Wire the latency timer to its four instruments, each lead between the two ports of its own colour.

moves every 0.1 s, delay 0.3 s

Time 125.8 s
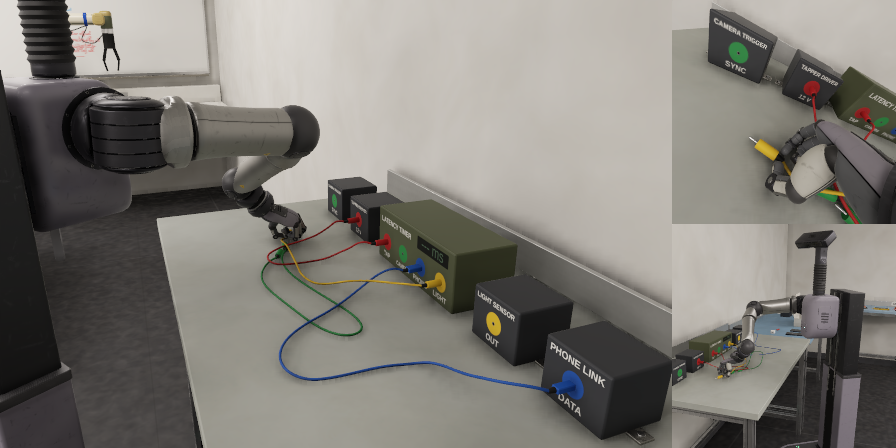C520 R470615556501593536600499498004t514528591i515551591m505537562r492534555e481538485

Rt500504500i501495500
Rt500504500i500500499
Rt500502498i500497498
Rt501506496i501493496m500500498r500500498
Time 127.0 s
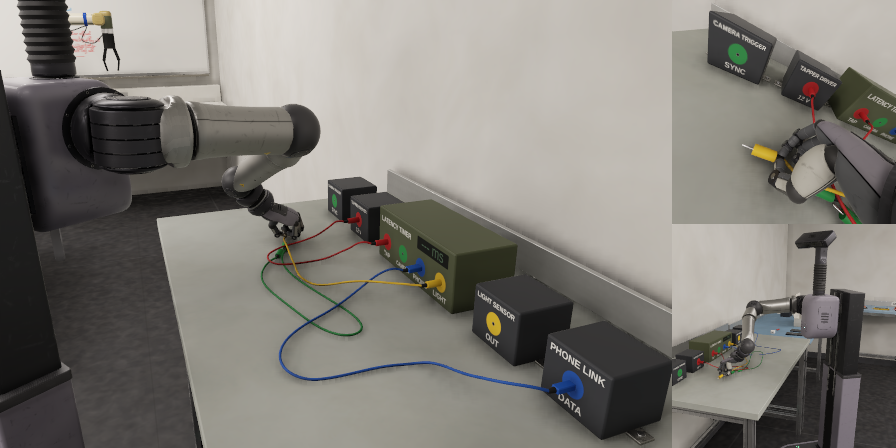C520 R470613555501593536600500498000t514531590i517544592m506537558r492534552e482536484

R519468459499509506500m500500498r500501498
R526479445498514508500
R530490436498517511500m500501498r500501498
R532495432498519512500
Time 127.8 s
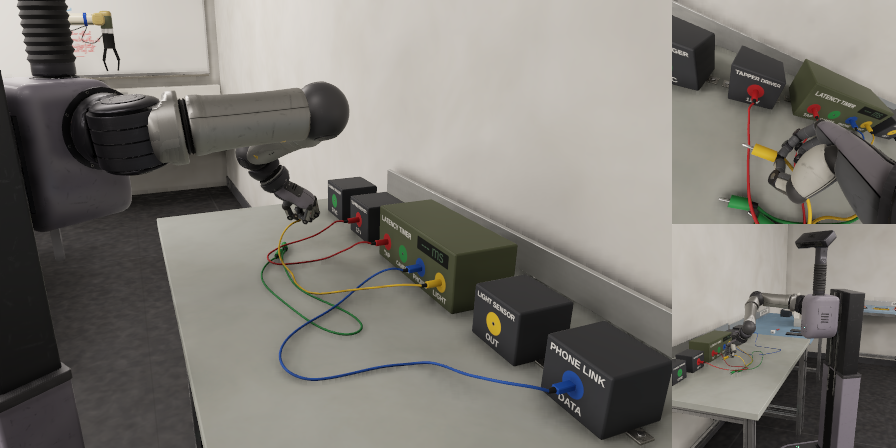C520 R483598530496594534597513477000t514531590i517544592m506538553r492535547e496527456

R532498430502520512500
R532499430503520512500
R532499430504520512500
R532499430505521512500
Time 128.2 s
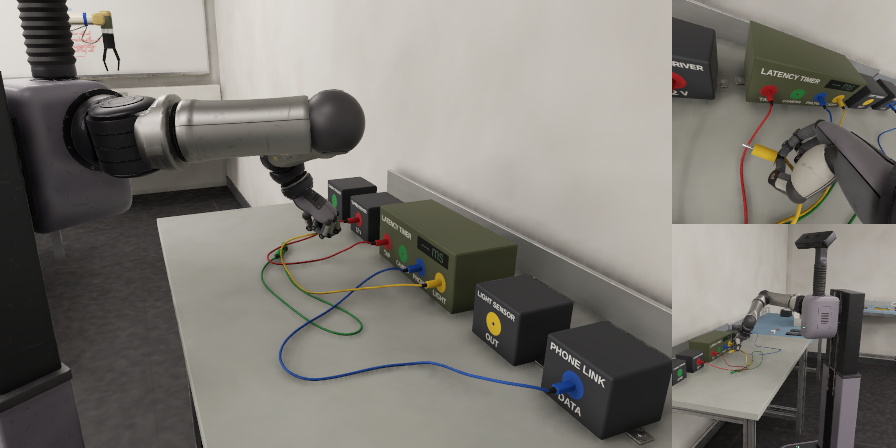C520 R494597507490592537586526457000t514531590i517544592m506538553r492535547e497528430

R532499429505521511500
R532499430506521511500
R532500430507521510500
R532499430508521510500e455515452
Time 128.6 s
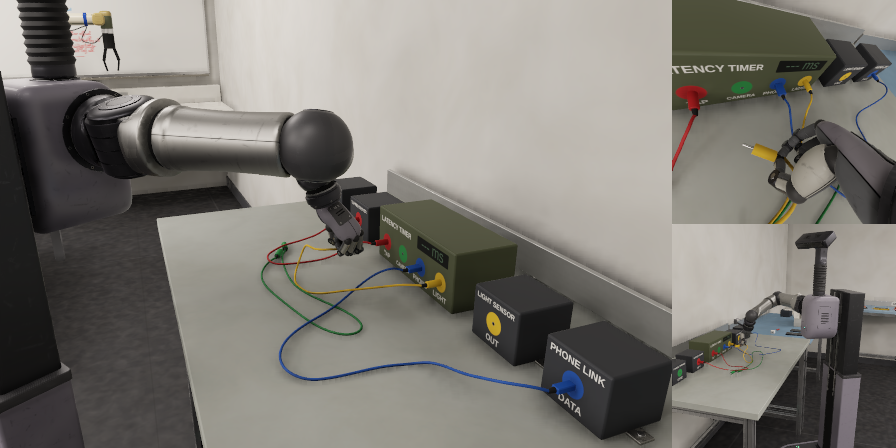C520 R505597485487589544570539441000t514531590i517544592m506538553r492535547e488532404

R532500429509521509500
R532499429509521508500
R532499429509521507500
R532499431510521507500
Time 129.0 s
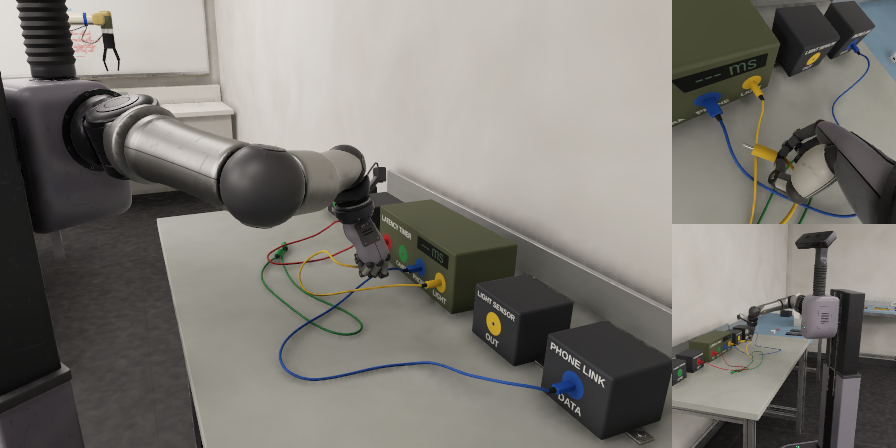C520 R515596462488583554549552430000t514531590i517544592m506538553r492535547e473538387

R530502437510520506500
R529505446509518505500
R527513462506513503500
R527519479504509502500
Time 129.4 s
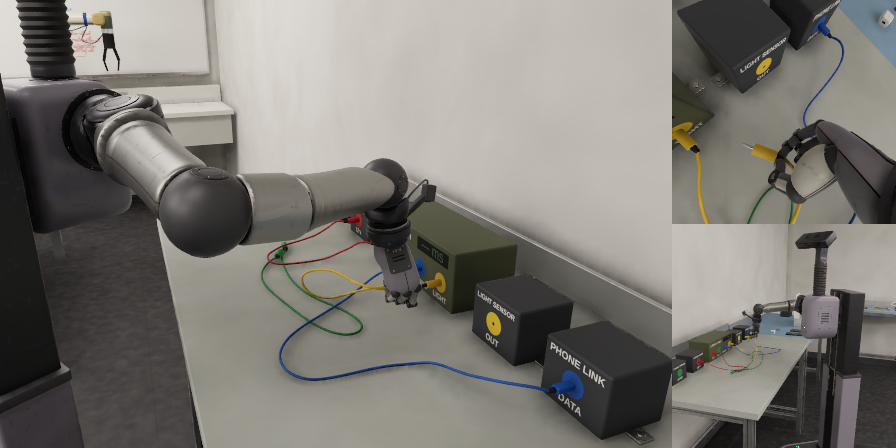C520 R526596440495576565527563428000t514531590i517544592m506538553r492535547e463541379

R525523494
R522523502
R518517505
R514509506
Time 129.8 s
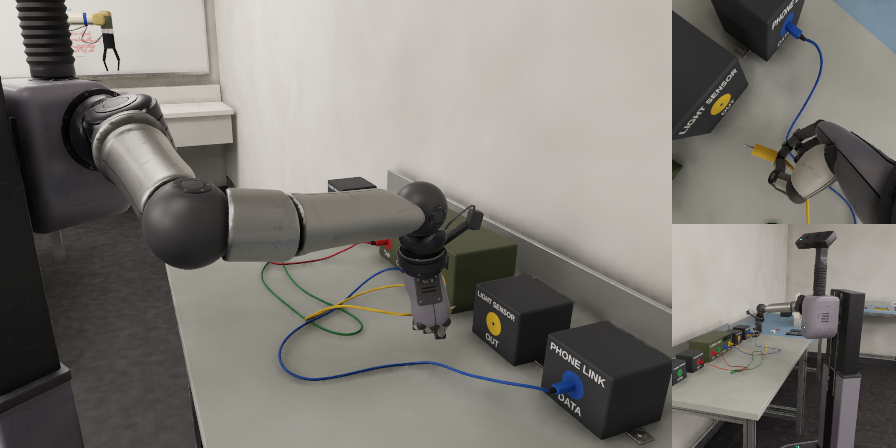C520 R535600428502571571514570430000t514531590i517544592m506538553r492535547e464542380

R509503504
hold
hold
hold
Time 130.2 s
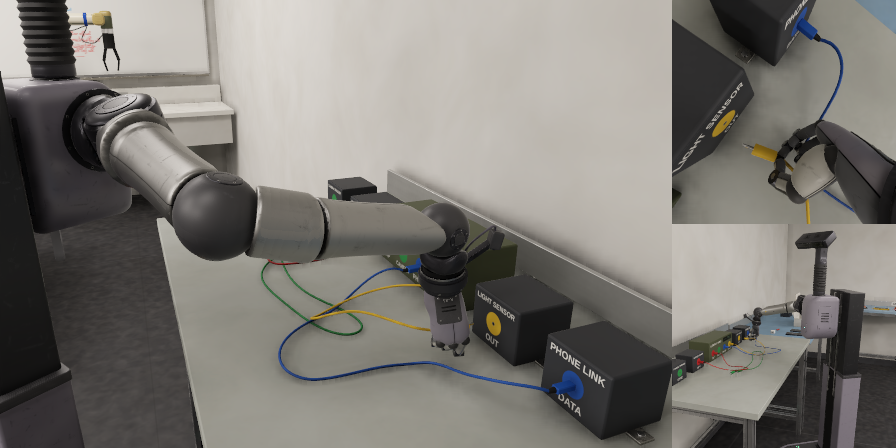C520 R542606429503570571513570430000t514531590i517544592m506538553r492535547e469542384

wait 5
R500500502
hold
hold
hold
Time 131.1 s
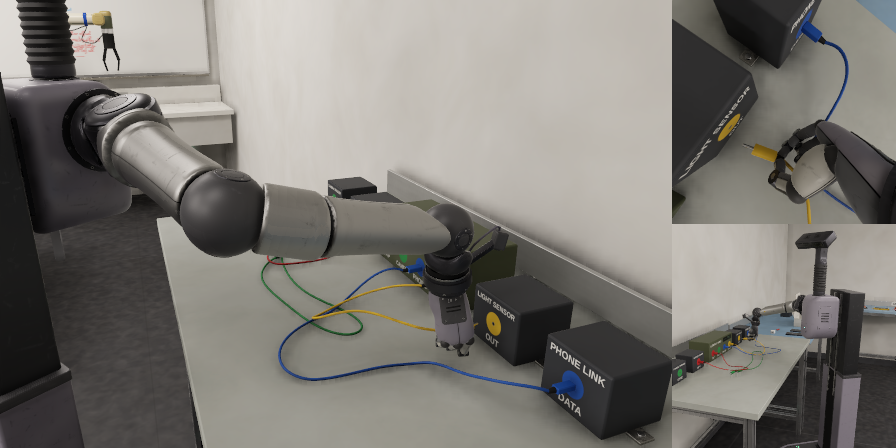C520 R542606429503571571514570430000t514531590i517544592m506538553r492535547e470541384

hold
R502499502500505500500
R505499503500510500500
R508499505499514501500
R509499505499515501500
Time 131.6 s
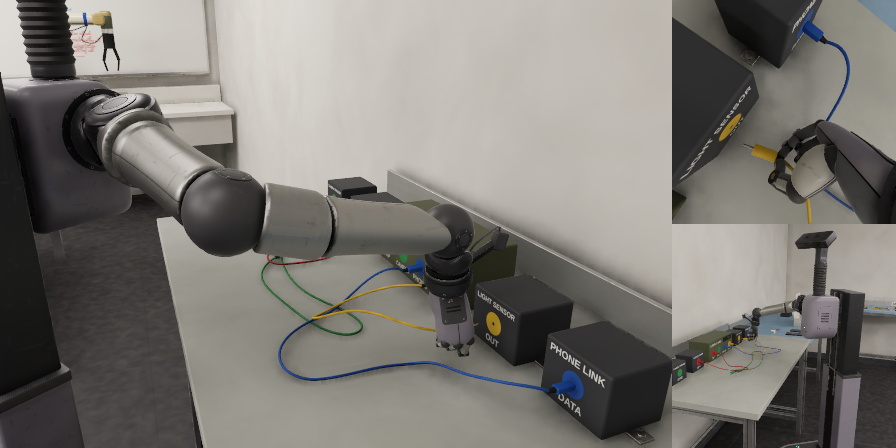C520 R543606429504571571513570430000t514531590i517544592m506538553r492535547e470541384

R510499505499512501500
R510499505
R510499505500503500500
R509499504
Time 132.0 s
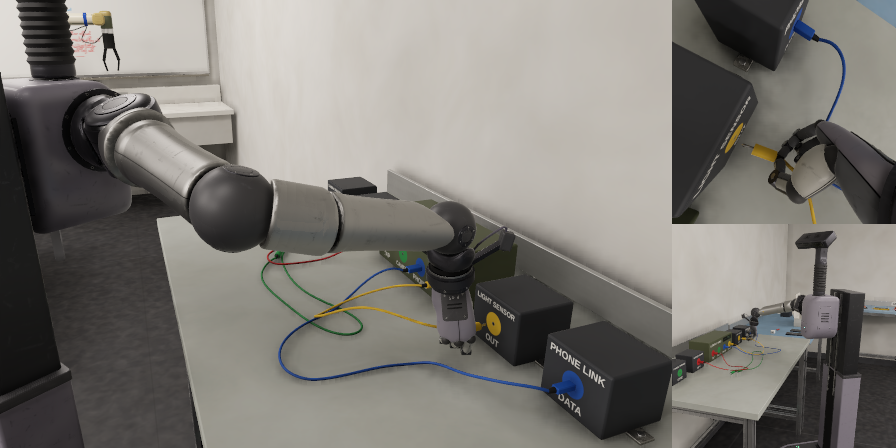C520 R546606431513571569501569428000t514531590i517544592m506538553r492535547e473540386

R506499503
hold
hold
hold
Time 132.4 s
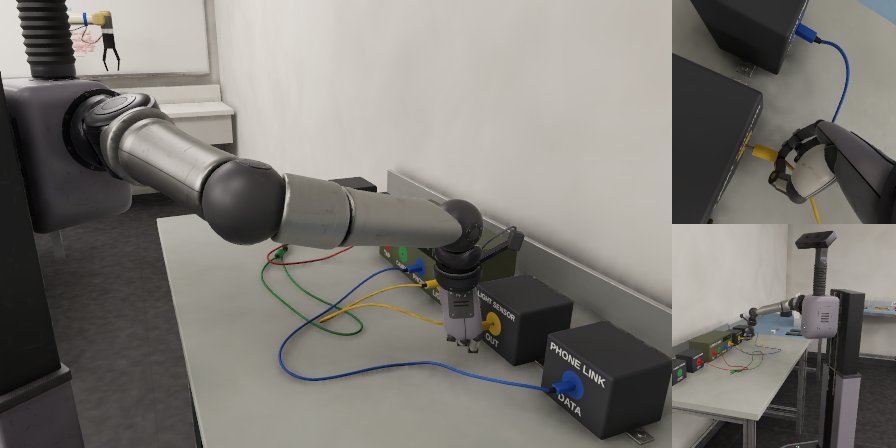C520 R549606431515571568499569428000t513531590i517544592m506538553r492535547e475540388

R504499504500500501500
R506499505499501502500
R508499506
R510499506499501502500
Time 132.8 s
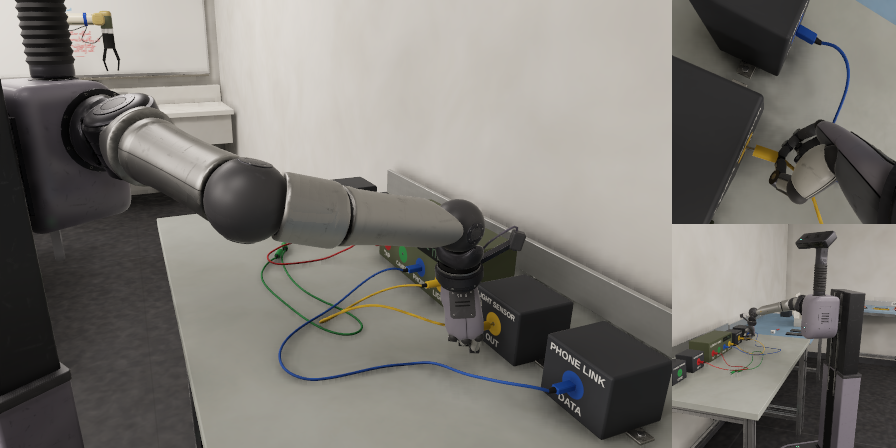C520 R549606431515571569499569428000t513532590i517545592m506538553r492535547e476539389

R510499506
R511498506
R512498508
R513499508
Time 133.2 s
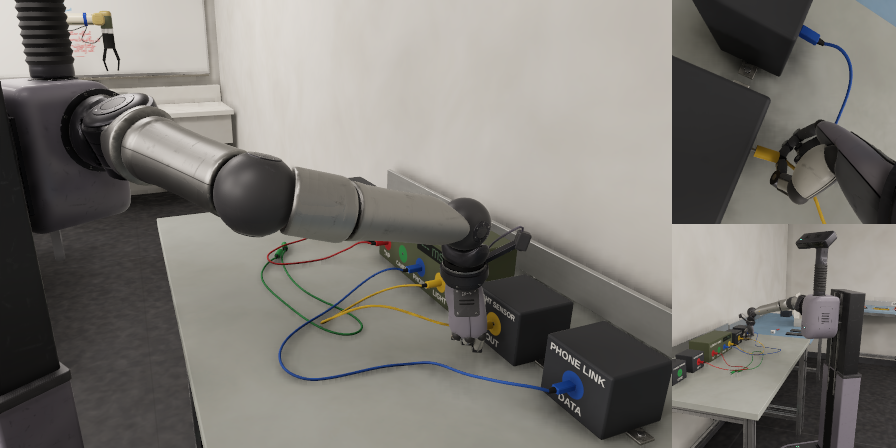C520 R551606432514572567496569427000t512532589i516545592m506538553r492535547e478538391

hold
hold
R507498506
R503498505
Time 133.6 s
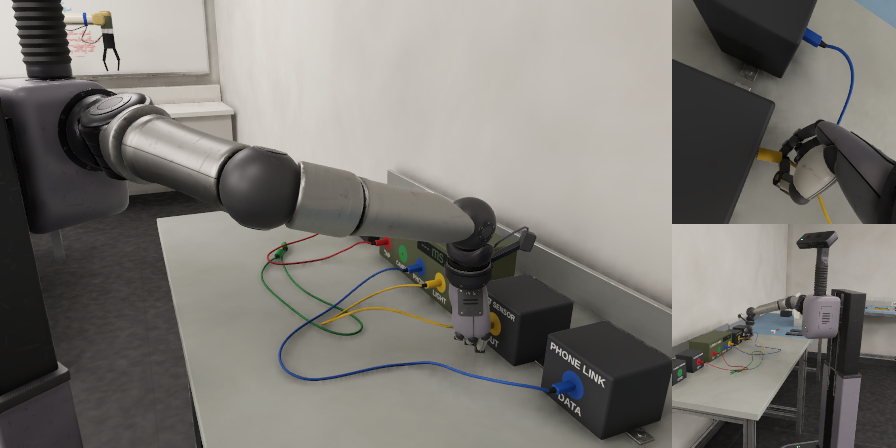C520 R552606432514573567495568427000t510534588i516546592m506538553r492535547e480537393

R500498504
R498498503
R498498503
hold
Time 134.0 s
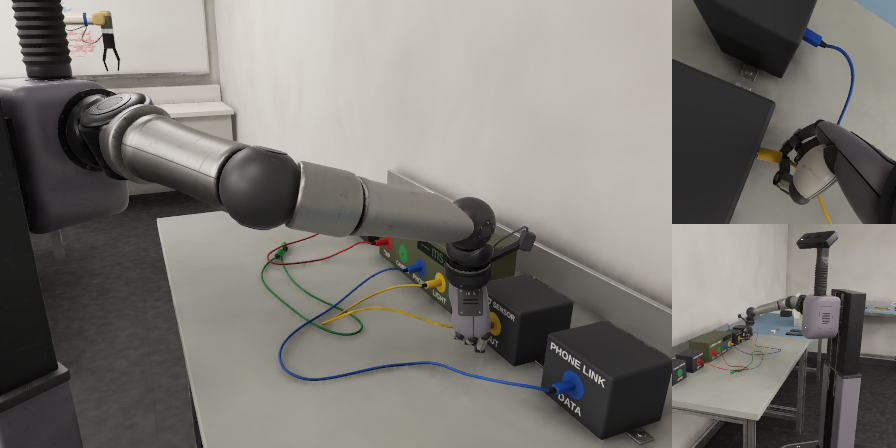C520 R551606432514573567495568427000t510534588i516546592m506538553r492535547e479538392

hold
hold
R502499504499503501500
R503499505499506503500
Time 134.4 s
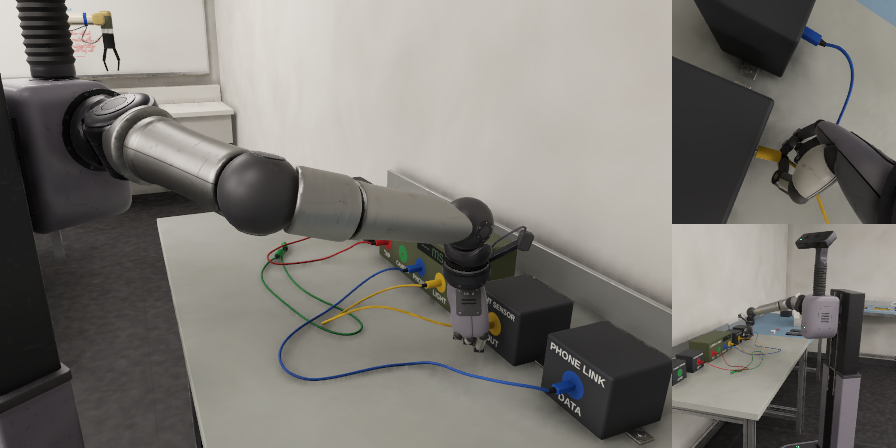C520 R551606432514572568496569427000t512534588i516546592m506538553r492535547e478538391

R506499506498506504500
R508499507499504503500
R510499507
R512499508500501500500
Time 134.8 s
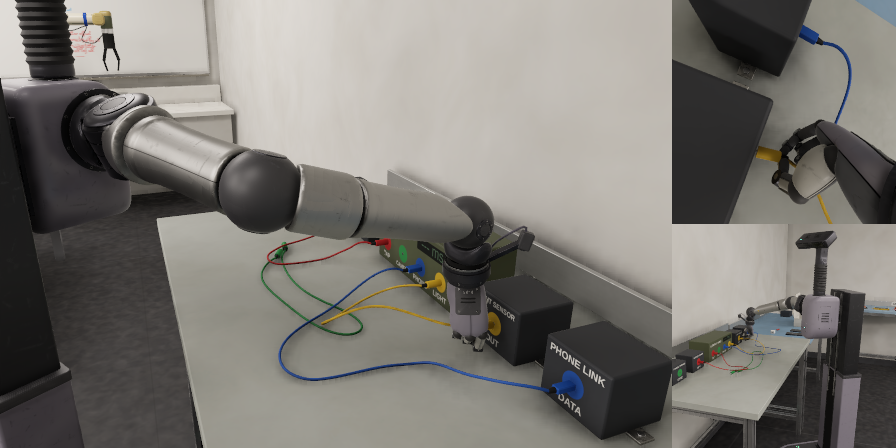C520 R551606432516573566490568427000t511534588i516546592m506538553r492535547e479538392

R514498509
R516498510
R516497510
hold
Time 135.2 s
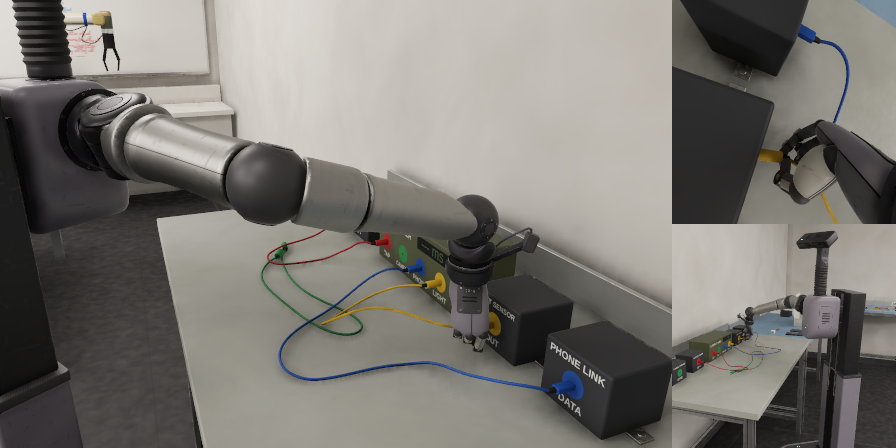C520 R552606432516574565487567427000t509535587i516547593m506538553r492535547e482536395

R514498510
R513499510
R513500510
R514501509
R513501507
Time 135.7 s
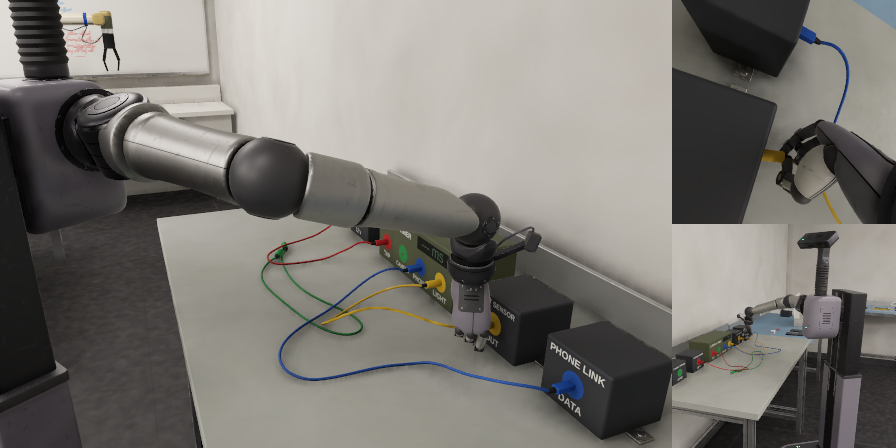C520 R552606433516575564486566426000t508536586i516548593m506538553r492535547e483536396

R512500504
R512498505
R511497505
R507497505
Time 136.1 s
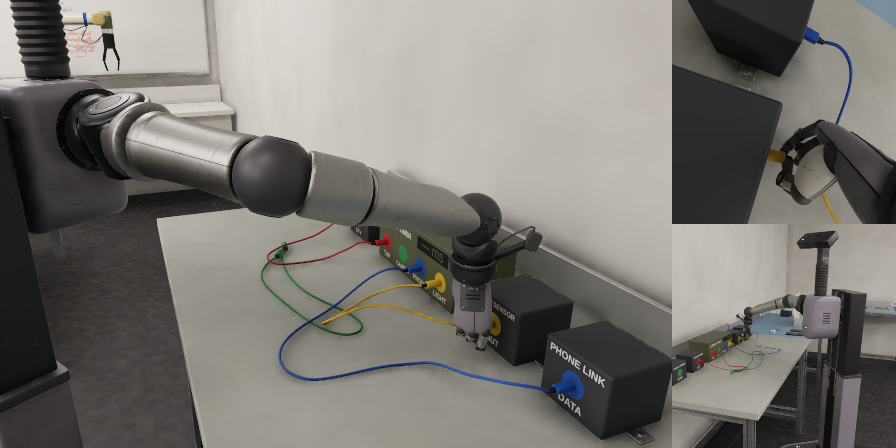C520 R553606433516575565487567427000t507536586i516548593m506538553r492535547e483536397

R503497504
R498499502
R494499501
R494499500
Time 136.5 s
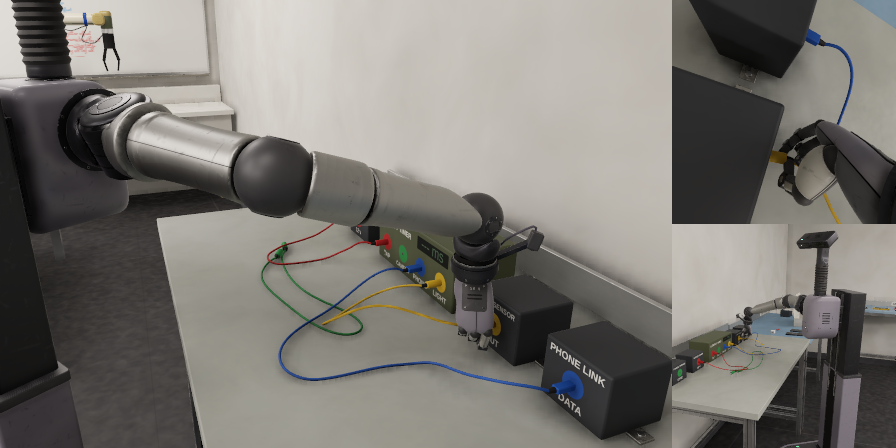C520 R554606433516574565487567427000t506536586i516548594m506538553r492535547e483536396

R496499501
hold
hold
hold
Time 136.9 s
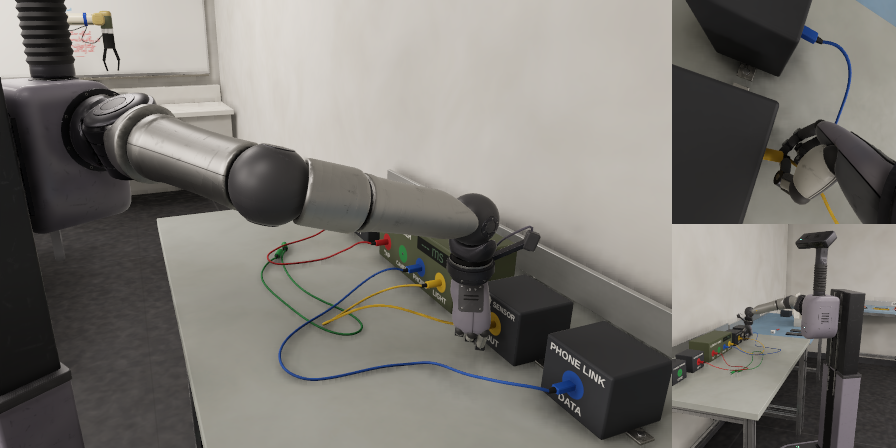C520 R552606433516574565488567427000t512535587i516546593m506538553r492535547e480537393

Rt503505499i501490493m500500501r500501500
Rt503500501i501497496m500499504r500500503
Rt502493503i499505498m500500505r500498507
Rt502491503i498508499m500499507r500499506
Rt502491503i498508499m500499506r500499505
Rt502493502i498505500
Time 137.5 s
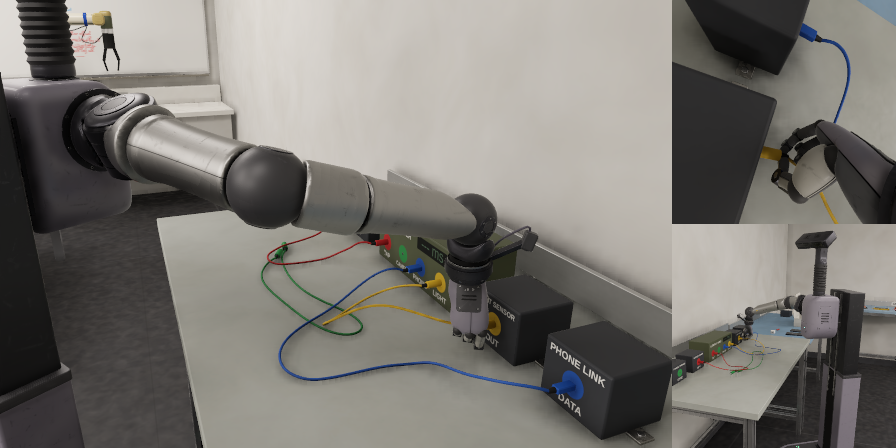C520 R552606433516574565488567427000t513534588i517546593m506537555r492535549e480537393

Rt501498500i499501500
Rt500501500
R499497497m499501501
R500492492
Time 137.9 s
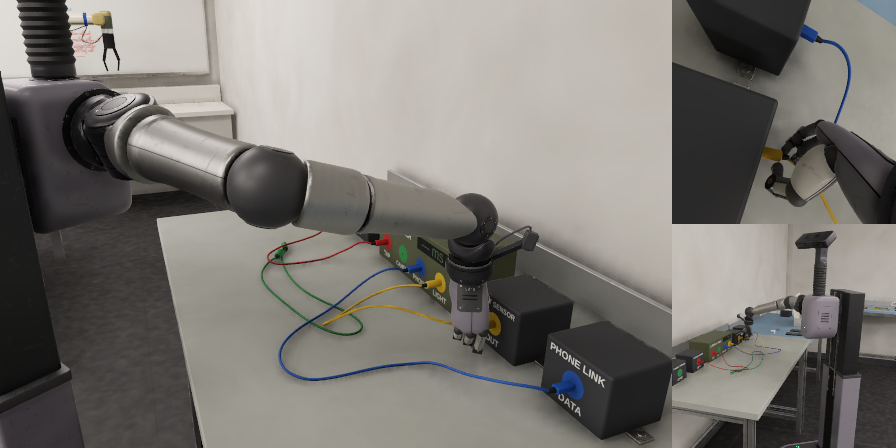C520 R552606433516574565488567427009t515524591i515554591m506536562r492534555e480537393

R498483488
R492474486
R484467488
R476461491
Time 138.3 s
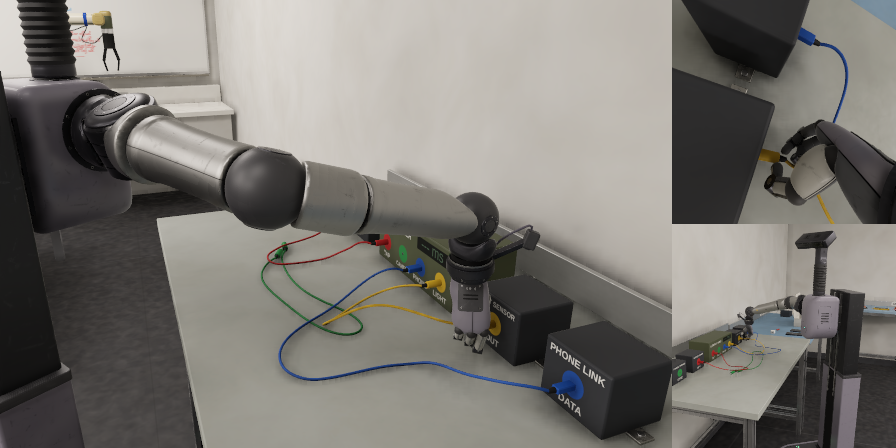C520 R552604431516574565488567427007t515525591i515554592m505537562r492534555e479538392

R474462495
R477467497
R484478498
R491488499
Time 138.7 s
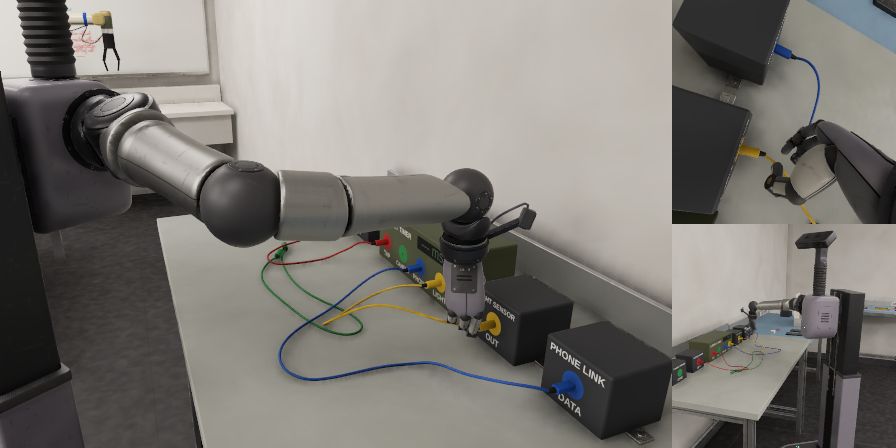C520 R546593428516574565488567427007t515526591i515554592m505537562r492534555e472541386

R496495500
hold
hold
hold
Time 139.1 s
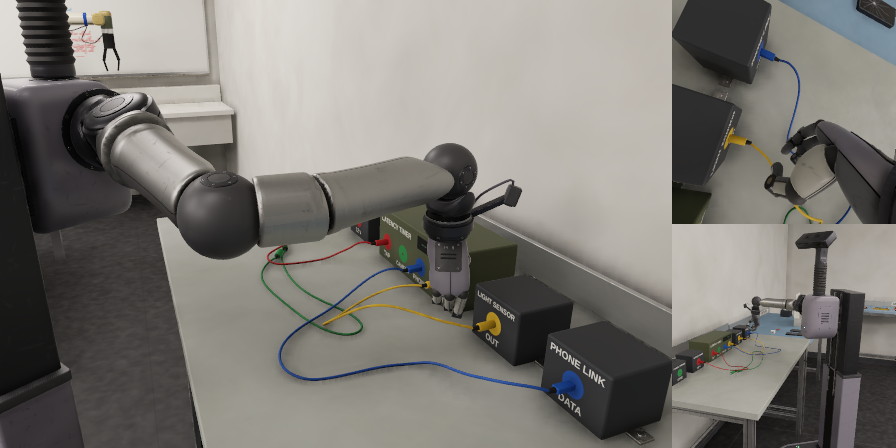C520 R542587427516574565488567427007t515526591i515554592m505537562r492534555e469542384

B497498502
B490492508
B479484517
B469476526
B461469533
